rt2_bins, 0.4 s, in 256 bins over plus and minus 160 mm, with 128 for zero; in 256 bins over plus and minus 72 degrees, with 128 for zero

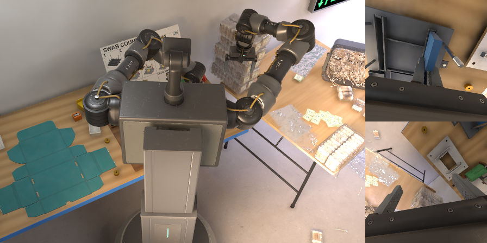R 512 -304 252, 0 0 -100, 0 100 0, 110. L 374 -93 59, 0 0 -100, 50 -87 0, 9. Base. Camera -898 25 1557, 64 -4 -77, 0 -100 5

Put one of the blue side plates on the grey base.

0 128 128 128 128 128 128 0 128 128 127 128 128 128 190 128 128 128
